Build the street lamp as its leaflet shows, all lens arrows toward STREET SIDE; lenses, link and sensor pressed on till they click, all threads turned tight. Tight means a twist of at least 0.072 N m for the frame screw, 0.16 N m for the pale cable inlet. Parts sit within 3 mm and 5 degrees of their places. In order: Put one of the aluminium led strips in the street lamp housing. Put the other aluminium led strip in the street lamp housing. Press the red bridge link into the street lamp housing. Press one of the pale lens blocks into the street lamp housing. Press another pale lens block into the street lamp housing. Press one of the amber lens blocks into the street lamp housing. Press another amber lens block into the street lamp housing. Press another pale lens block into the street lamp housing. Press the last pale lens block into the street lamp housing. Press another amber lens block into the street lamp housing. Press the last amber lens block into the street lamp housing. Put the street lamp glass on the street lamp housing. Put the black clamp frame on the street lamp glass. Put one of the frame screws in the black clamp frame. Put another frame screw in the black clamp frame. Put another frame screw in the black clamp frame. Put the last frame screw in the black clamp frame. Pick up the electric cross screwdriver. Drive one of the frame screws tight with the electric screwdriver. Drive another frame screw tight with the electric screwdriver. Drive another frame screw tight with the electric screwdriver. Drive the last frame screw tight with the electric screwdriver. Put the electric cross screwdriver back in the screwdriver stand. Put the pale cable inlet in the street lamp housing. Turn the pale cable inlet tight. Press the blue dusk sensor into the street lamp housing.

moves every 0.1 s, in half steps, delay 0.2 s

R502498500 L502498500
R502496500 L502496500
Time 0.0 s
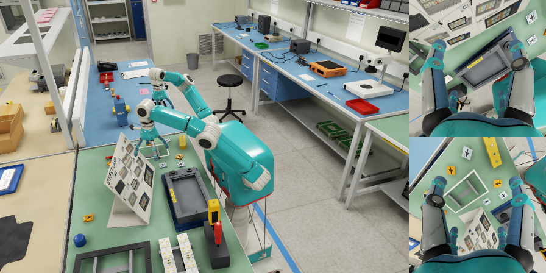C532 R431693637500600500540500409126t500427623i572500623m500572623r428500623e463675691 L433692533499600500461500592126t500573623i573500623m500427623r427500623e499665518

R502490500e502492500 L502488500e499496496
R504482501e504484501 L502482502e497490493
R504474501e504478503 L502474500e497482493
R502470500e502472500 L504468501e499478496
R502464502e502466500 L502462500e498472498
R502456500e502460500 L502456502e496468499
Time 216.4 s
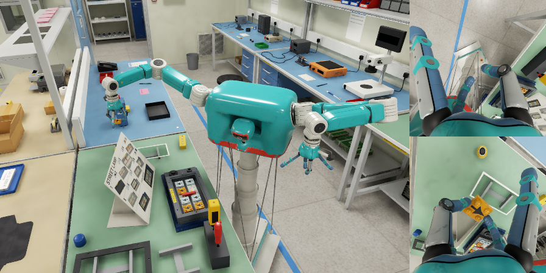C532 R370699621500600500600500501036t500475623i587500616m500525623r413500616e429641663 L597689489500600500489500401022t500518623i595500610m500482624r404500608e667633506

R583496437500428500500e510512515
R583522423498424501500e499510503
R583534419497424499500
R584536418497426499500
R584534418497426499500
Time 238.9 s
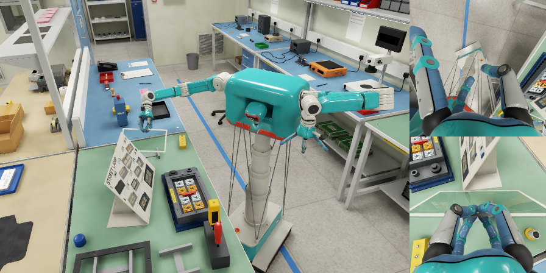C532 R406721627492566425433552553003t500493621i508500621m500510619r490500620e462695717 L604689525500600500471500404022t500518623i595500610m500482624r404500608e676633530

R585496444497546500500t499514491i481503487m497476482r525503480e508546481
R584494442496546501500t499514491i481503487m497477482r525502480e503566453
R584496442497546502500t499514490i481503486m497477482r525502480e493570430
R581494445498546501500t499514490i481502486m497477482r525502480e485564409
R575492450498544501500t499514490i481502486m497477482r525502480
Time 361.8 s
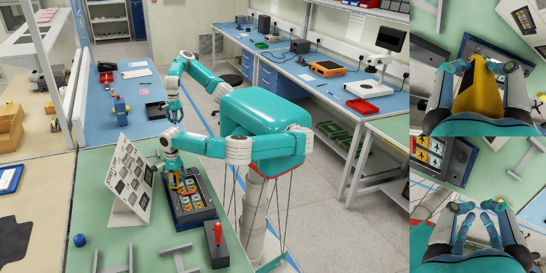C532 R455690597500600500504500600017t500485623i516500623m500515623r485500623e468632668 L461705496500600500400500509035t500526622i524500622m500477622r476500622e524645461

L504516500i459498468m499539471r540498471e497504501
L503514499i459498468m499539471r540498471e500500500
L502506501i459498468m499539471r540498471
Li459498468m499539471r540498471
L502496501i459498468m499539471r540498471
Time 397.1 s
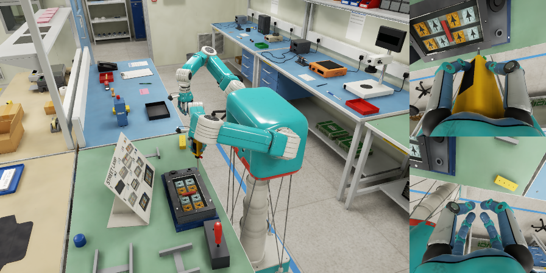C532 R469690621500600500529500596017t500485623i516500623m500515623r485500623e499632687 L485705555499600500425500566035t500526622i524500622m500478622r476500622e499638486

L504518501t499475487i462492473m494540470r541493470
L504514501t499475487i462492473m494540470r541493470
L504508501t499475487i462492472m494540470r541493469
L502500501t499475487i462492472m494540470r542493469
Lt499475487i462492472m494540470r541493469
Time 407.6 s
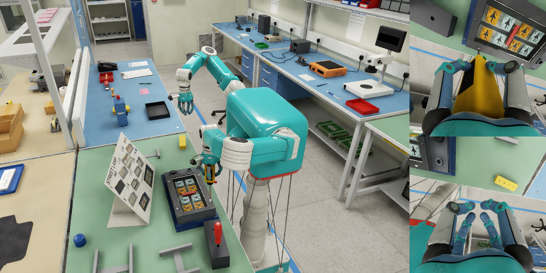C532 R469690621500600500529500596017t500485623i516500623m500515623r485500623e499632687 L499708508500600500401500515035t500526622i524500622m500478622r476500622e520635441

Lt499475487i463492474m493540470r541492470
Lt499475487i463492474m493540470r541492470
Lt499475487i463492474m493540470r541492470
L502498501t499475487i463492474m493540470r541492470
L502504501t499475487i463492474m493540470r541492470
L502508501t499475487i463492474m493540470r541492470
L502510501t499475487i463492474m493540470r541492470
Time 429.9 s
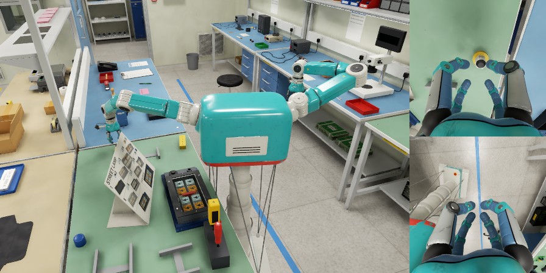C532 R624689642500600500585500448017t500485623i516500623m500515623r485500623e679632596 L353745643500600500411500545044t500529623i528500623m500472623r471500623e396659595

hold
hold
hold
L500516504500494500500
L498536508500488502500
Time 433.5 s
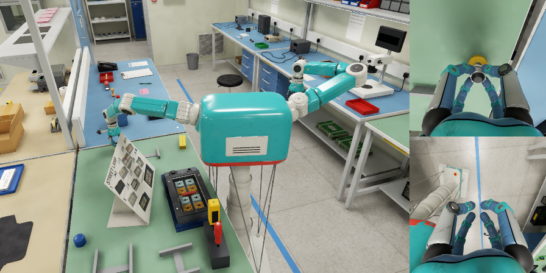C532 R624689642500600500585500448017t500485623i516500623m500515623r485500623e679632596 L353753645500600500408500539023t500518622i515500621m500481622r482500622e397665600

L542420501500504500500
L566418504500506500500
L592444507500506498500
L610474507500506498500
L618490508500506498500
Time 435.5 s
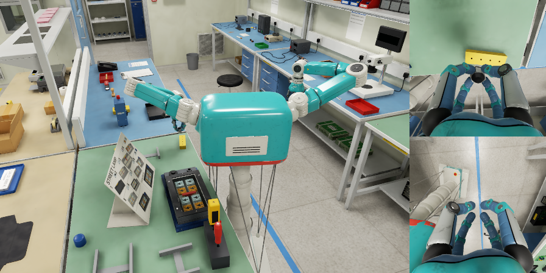C532 R624690642500600500585500448017t500485623i516500623m500515623r485500623e679632596 L456733653500600501417500556023t500517622i515500621m500481622r482500622e406647613

L586496505m498523487e554506560
L564496504500502498500m498523487e541508541
L532498501m498523487
L510498498m498523487
Lm498523487
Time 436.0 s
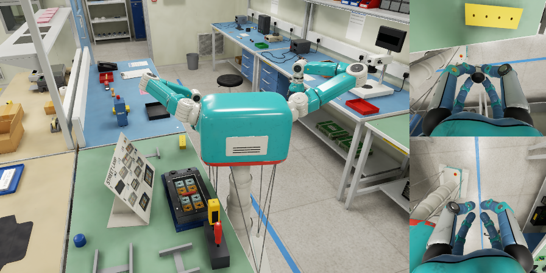C532 R624690642500600500585500447017t500485623i516500623m500515623r485500623e679632596 L482733655500600500419500559023t500517622i515500621m500481622r482500622e420649631

Lm498523487
Lm497523487
Lm497523487
L498498500m497523487
Lm497523487
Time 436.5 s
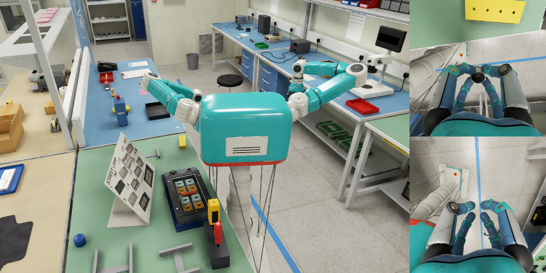C532 R624689642500600500585500447017t500485623i516500623m500515623r485500623e679632596 L483733655500600500419500559023t500517622i515500621m500481622r482500622e421649632

Lm497523487
Lm497523487
Lm497523487
Lm497523487
R498498498 L498498498m497523487 B497499503
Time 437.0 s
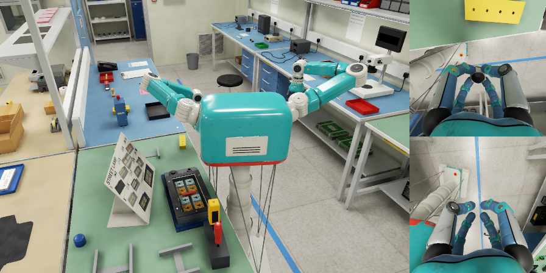C532 R624689642500600500585500447017t500485623i516500623m500515623r485500623e679632596 L483733655501600500419500559023t500517622i515500621m500481622r482500622e421649632

Lm497523487 B487499514
Lm497523487 B475499529
R499494490 L499494490m497523487 B462500538
Lt499484491m497523487 B451501549
R500496496 L501496494t499484491m496523487 B444501563
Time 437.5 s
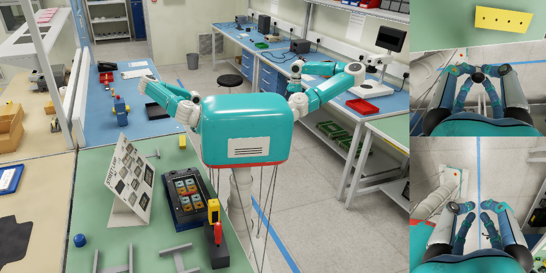C532 R620690642500600499588500452017t500485623i516500623m500515623r485500623e679632598 L479734647500600500416500555023t500517622i515500621m500481622r482500622e419649620

R498498500 L498498498t499484491m496523487 B440501574
R498498502500498500500 Lt499484491m496523487 B438502581
Lt499485491m496523487 B440503581
L502498499499500502500t499485491m496523487 B446504582
L500498500m496523487 B455505579
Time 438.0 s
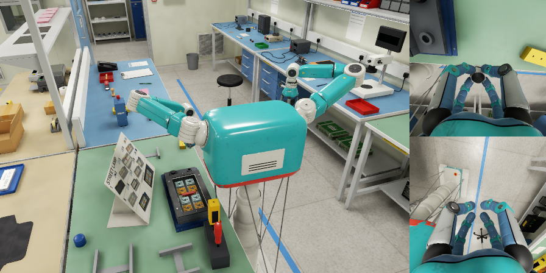C532 R611689627500600500595500467017t500485623i516500623m500515623r485500623e676632594 L471734609500600500409500540023t500517622i515500621m500481622r482500622e417649567

Lt499485492m496523487 B465505570
Lt499485492m496523487 B478505556
R504500502 L503498503t499485492m496523487
Lt499485492m496523487
Lt499485492m496523487
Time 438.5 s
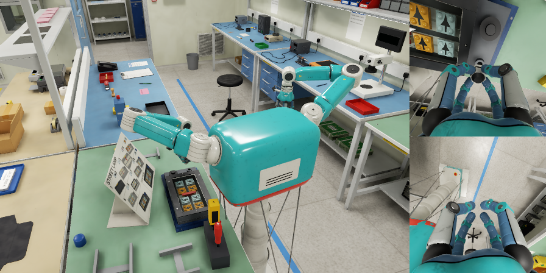C532 R602689614500600500599500485017t500485623i516500623m500515623r485500623e671632595 L467734572500600500403500524023t500517622i515500621m500481622r482500622e420649525

R505498498500502500500 L504496500t499485492m496523487
Lt499485492m496523487
Lt499485492m496523487
Lt499485492m496523487
Lt499485492i482500489m496523487
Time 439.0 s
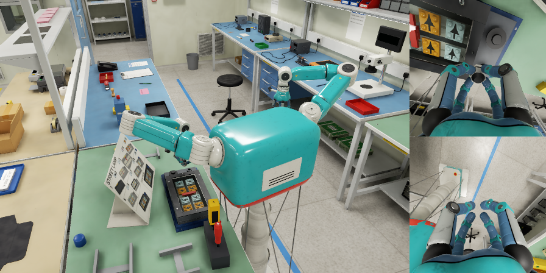C532 R598689615500600500599500489017t500485623i516500623m500515623r485500623e668632598 L465733566500600500402500519023t500517622i515500621m500481622r482500622e420649519

Lt499485492m496523487
Lt499485492m496523487r522500487
L504500505t499485492i482501490m496523487 B500500500
L516512526500502500500t499485492m496523487
L526524541t499485492m496523487
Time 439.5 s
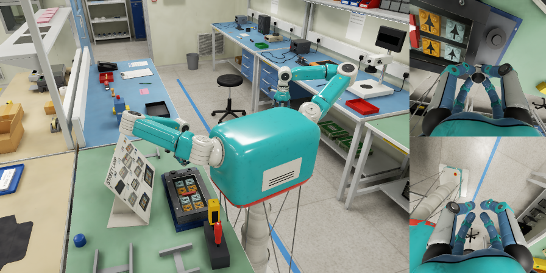C532 R598689615500600500599500489017t500485623i516500623m500515623r485500623e668632598 L465733566500600500402500519023t500517622i515500621m500481622r482500622e420649519

L527532539500502500500t499485492m496523487
L518530527t499485492m495523487r523500487
L508516511t499485492m495523487
Lt499485492m495523487
Lt499485492i483501490m495523487
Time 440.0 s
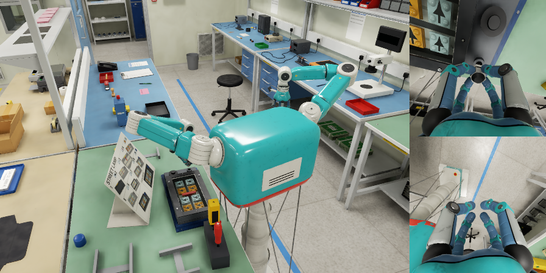C532 R598690616500600500599500489017t500485623i516500623m500515623r485500623e668632598 L470740574500600500402500520023t500517622i515500621m500481622r482500622e424655529

Lt499485492m495523487
L503500499t499485492m495523487
L503512499t499485492m495523487
L503522499501500498500t499485492m495523487
L500522500t499485492m495523487
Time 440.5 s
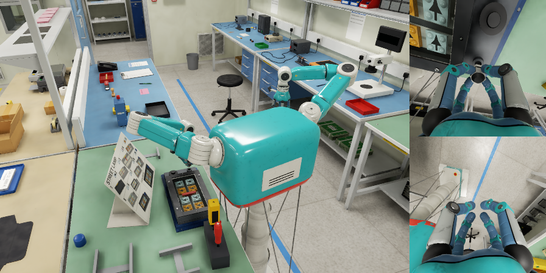C532 R598690616500600500599500489017t500485623i516500623m500515623r485500623e668632598 L470741575500600500402500520023t500517622i515500621m500481622r482500622e424655529

L500516500t499485492m495523487
Lt499485492m495523487
L501500498t499485492m495523487
L501498498t499485492m495523487
Lt499485492m495523487
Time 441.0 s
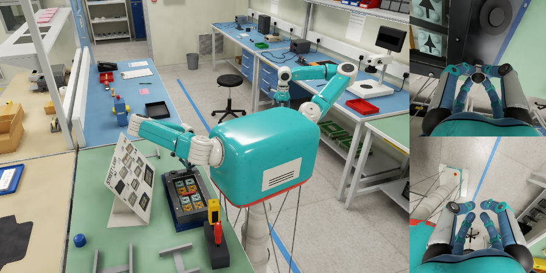C532 R598690616500600500599500489017t500485623i516500623m500515623r485500623e668632598 L471746575501600500402501520023t500517622i515500621m500481622r482500622e424659530

Lt499485492m495523487
L501500498t499485492m495523487r524501486
L501502498t499485492m495523487
L501502498t499485492m495523487
L501502498t499485492m495523487r523501487
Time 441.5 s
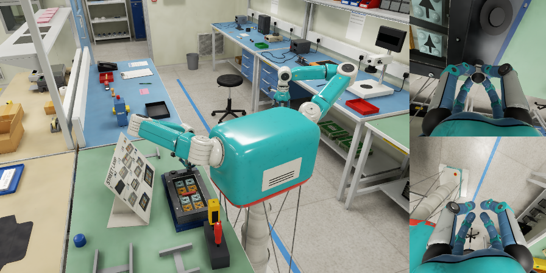C532 R598690616500600500599500489017t500485623i516500623m500515623r485500623e668632598 L471746575501600500402500520023t500517622i515500621m500481622r482500622e424659530

L501502498t499485492m495523487
L501502498t499485492m495523487
Lt499485492m495523487
Lt499485492i483501491m495523487
Lt499485492m495523487
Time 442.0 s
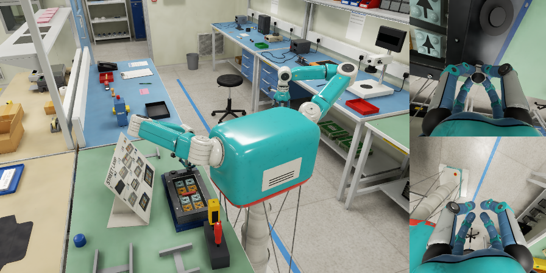C532 R598689616500600500599500489017t500485623i516500623m500515623r485500623e668632598 L471747575500600501402500520023t500517622i515500621m500481622r482500622e424659530

Lt499485492m495523487
Lt499485492m494523487
Lt499485492m494523487
L501502498500512500500t499485492m494523487
L501502498500548500500t499485492m494523487
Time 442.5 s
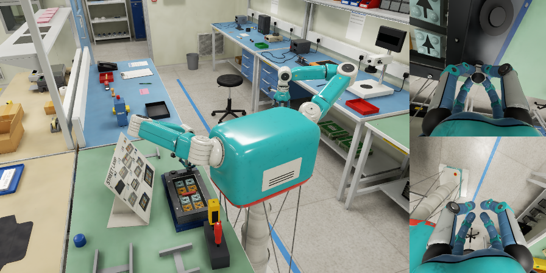C532 R598690616500600500599500489017t500485623i516500623m500515623r485500623e668632598 L471747575500600501402500520023t500517622i515500621m500481622r482500622e424659530

L501500498500580500500t499485492m494523487r523501486
L503500499500592500500t499485492i484501491m494523487r523501487
L503500499500596500500t499485492i484501491m494523487r523501487
L502500496500596500500t499485493i483501491m494523487r523501487
L502500496501596498500t499485492m494523487r523501486
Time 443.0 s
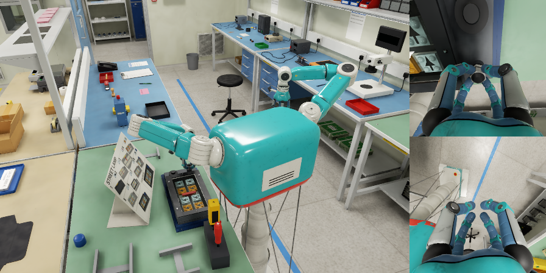C532 R598690616500600500599500489017t500485623i516500623m500515623r485500623e668632598 L471747575500600501422500563023t500518622i515500621m500481622r483500622e425659531

L502498496501598498500t499484492i483501491m494523487r523501487
L502498496500598500500t499484492i483501491m494523487r524501486
L502500496500596500500t499484491i483501490m494522487r523501486
L503500495500596500500t499484491i483501490m494522487r524501486
L503500495500596500500t499484491i483501490m494522487r524501486
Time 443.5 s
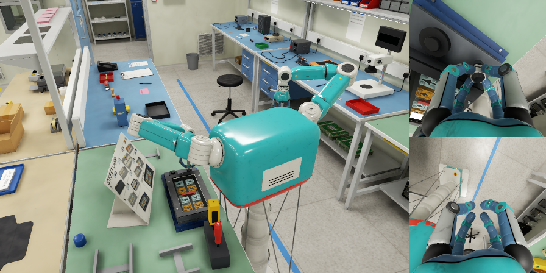C532 R598690616500600500599500489017t500485623i516500623m500515623r485500623e668632598 L471747575500600501499499600023t500518622i515500621m500482622r483500622e425659531

L503498495500596500500t499485492i483501490m494522487r524501486
L501500494498598499500t499485492i483501490m494522487r523501486
L501500494498598499500t499485492i483501490m494522487r523501486
L500500496501596498500t499485492i483501491m494522488r523501487
L500500496501596498500t499484492i483501491m494522488r523501487
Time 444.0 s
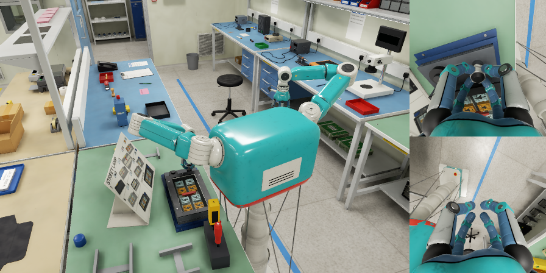C532 R598690616500600500599500489017t500485623i516500623m500515623r485500623e668632598 L471747576500600500576500565023t500518622i516500621m500482622r483500622e425658531

L500500496500596500500t499484491i483501490m494522487r522501487
L500500496500596500500t499484492i483501491m494522488r523501487
L498500495500596500500t499484492i483501491m494522488r523501487
L498500495500596500500t499484491i483501490m494522487r522501487
L498500495500596500500t499484492i483501491m494522488r523501487
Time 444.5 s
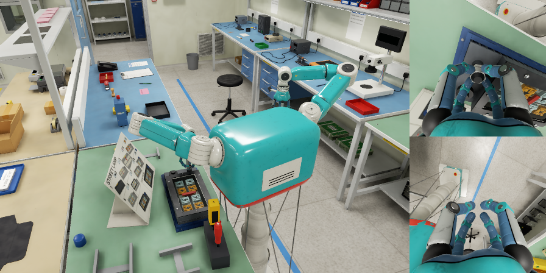C532 R598690616500600500599500489017t500485623i516500623m500515623r485500623e668632598 L471747575500600501599500483023t500518622i516500621m500481622r483500622e425658532

L498500495500596500500t499484492i482501491m494522488r523501487
L498500495500596500500t499484491i483501490m494522487r523501487
L497500496500596500500t499484491i482501490m494523487r523501487
L499500497500596500500t499484491i482501490m494523487r522501487
L499500497500596500500t499484491i482501490m494523487r522501487
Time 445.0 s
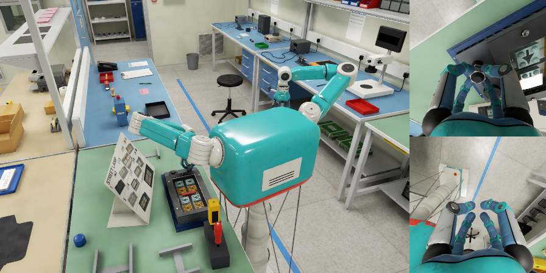C532 R598690616500600500599500489017t500485623i516500623m500515623r485500623e668632598 L471747575500600501550501414023t500518622i516500621m500481622r483500622e425657532

L499500497500596500500t499484492i482501490m494523487r521501488
L499500497500596500500t499485492i482501490m494523487r521501488
L499500497500596500500t499485492i482501490m494523487r521501488
L499500497500582500500t499484491i483501490m494523487r521501488
L499500497500546500500t499484491i483501490m494523487r521501488
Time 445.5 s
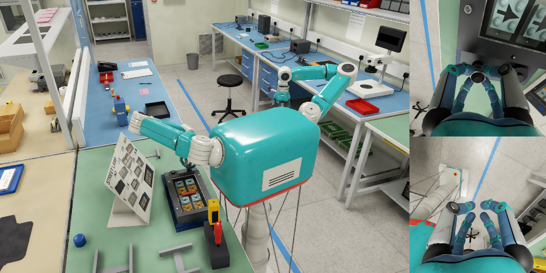C532 R598690616500600500599500489017t500485623i516500623m500515623r485500623e668632598 L471747575500600501466501406023t500518622i516500621m500481622r483500622e426657532

Lt499484491i483501490m494523487r521501488
Lt499484492i483501491m494523488r521501489
Lt499484492i483501491m494523488r521501489
L501498498t499490496i489501495m497514494r514501494
Lt500498499i498500499m499503499r503500499
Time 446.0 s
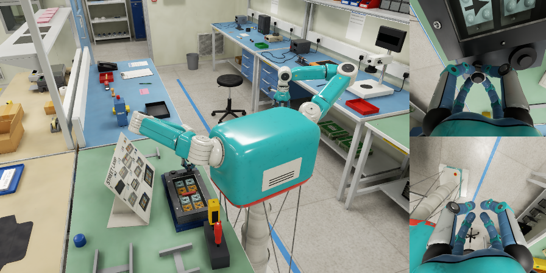C532 R598690616500600500599500489017t500485623i516500623m500515623r485500623e668632598 L471747575500600501434501425023t500517622i515500621m500481622r483500622e426657532

Lt500501500i501500500m500499500r499500500
Lt500502500i502500500m500498500r498500500
Lt500503500i503500500m500497500r497500500
Lt500505500i506500500m500495500r494500500
L500498500t500506500i507500501m500494500r493500500
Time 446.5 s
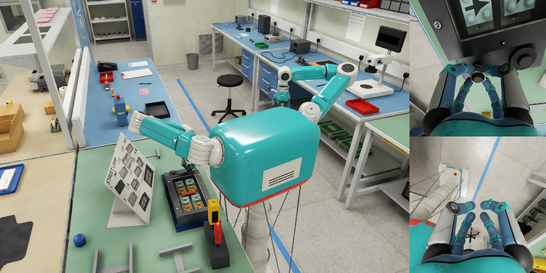C532 R598690616500600500599500489017t500485623i516500623m500515623r485500623e668632598 L471747575500600501434500425027t500519623i517500622m500479623r480500623e426656532

Li507500501m500496500r495500500
Li505500501
Li503500501
L501496498500494500500t500501500
L501496498500482500500
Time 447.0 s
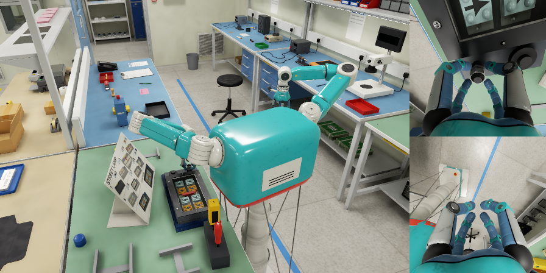C532 R598690616500600500599500489017t500485623i516500623m500515623r485500623e668632598 L471747575500600500434500425039t500526623i525500622m500474623r474500623e426657532

L499496497500458500500
L498496499500424500500
L498498499499398502500
L500498500499388502500e498502499
L503498499500388500500
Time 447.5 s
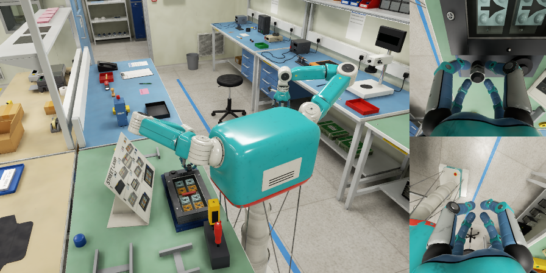C532 R598690616500600500599500489017t500485623i516500623m500515623r485500623e668632598 L471747575500600501461501408040t500527623i526500623m500474623r474500623e425657532

L501498498500388500500
L499498497500388500500
L501496498499388502500e500504500
L501498498497388501500
L500498500500386500500
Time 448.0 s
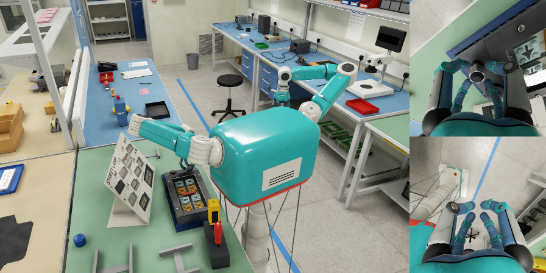C532 R598690616500600500599500489017t500485623i516500623m500515623r485500623e668632598 L471747575500600501559500419040t500527623i526500623m500474623r474500623e425659531

L500498500500386500500
L501498498499388502500e500504500
L501496498499388502500
L503496499499386502500
L501498498500386500500
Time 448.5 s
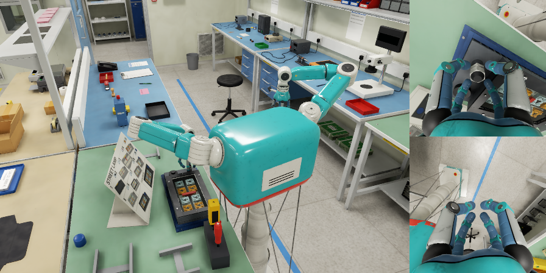C532 R598690616500600500599500489017t500485623i516500623m500515623r485500623e668632598 L471747575500600500600500510040t500527623i526500623m500474623r474500623e424661530

L501500498500388500500
L501498498499388502500e500506500
L501496498499386502500
L500496500499386502500
L500498500500388500500
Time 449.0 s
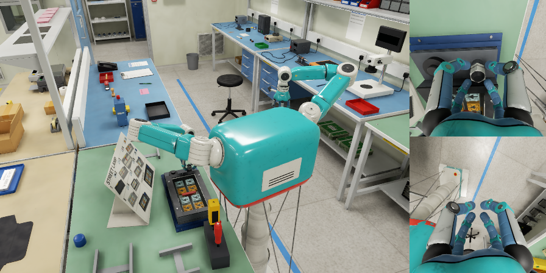C532 R598689616500600500599500489017t500485623i516500623m500515623r485500623e668632598 L471747575501600500551499586040t500527623i526500623m500474623r474500623e423663529

L501498498500388500500e497504496
L501498498499388502500
L501498498497404501500
L501498498500446500500
hold
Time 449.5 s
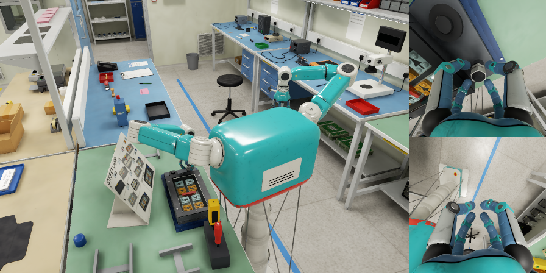C532 R598690616500600500599500489017t500485623i516500623m500515623r485500623e668632598 L471747575500600500443500582040t500527623i526500623m500474623r474500623e423665528

L500496500500498500500
Lt500494500i494500500m500506500r506500500
Lt500489500i488500500m500511500r511500500
L501498498t500489500i489500500m500511500r511500500
Lt500496499i494500498m500506498r506500498
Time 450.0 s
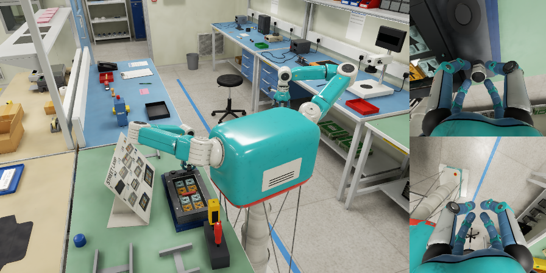C532 R598690616500600500599500489017t500485623i516500623m500515623r485500623e668632598 L471747575500600500425500566038t500526623i526500623m500474623r474500623e423666528

Lt500494496i488500493m500511494r513500493
Lt500490494i482500490m500515491r519500490
Li483500491r518500491
Li484500492m500513494
Lt500492496i486500493m500511495r516500492
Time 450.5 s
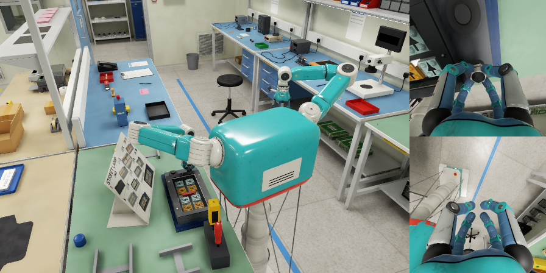C532 R598690616500600500599500489017t500485623i516500623m500515623r485500623e668632598 L471747575500600500425500566021t500518622i518500622m500484622r481500623e423666528

hold
hold
hold
hold
L501494498
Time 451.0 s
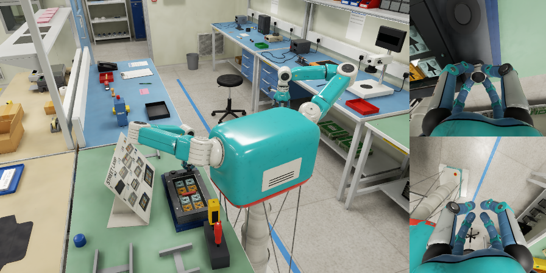C532 R598690616500600500599500489017t500485623i516500623m500515623r485500623e668632598 L471747575500600500425500567020t500518622i518500622m500484622r481500623e423666528

hold
hold
L501496498500516500500
L501496498500552500500
L501498498500582500500i485501493r516501492
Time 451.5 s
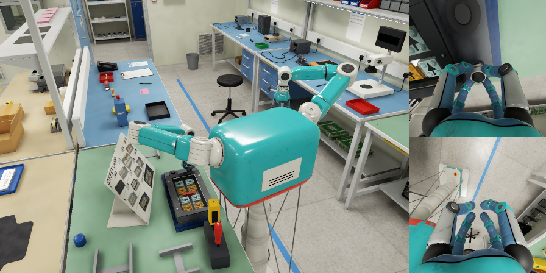C532 R598690616500600500599500489017t500485623i516500623m500515623r485500623e668632598 L471747575500600500425500567020t500518622i518500622m500484622r481500623e423666528

L501498498501594498500i485501493r516501492
L501500498501596498500i485501493r516501492
L502500496501596498500i485501493r516501492
L504502497503598499500t500491496i485501492r517501492
L504502497501598498500t500489494i482502490m500513493r519502490
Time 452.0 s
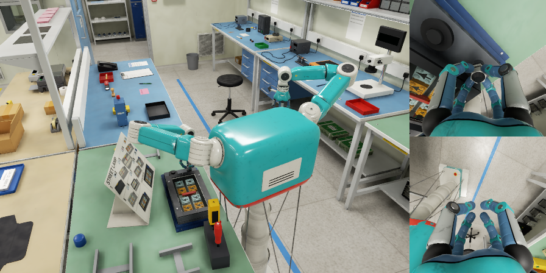C532 R598690616500600500599500489017t500485623i516500623m500515623r485500623e668632598 L471747575500600500485500599020t500518622i518500622m500484622r481500622e423665528

L502500496500596500500t500488493i480502488m500516491r521502488
L504500497500596500500t500487493i478502488m500517491r522502488
L504500497501598498500i479502488r522502488
L504498497501598498500i479502488r522502488
L504500497501596498500i479502488r522502488
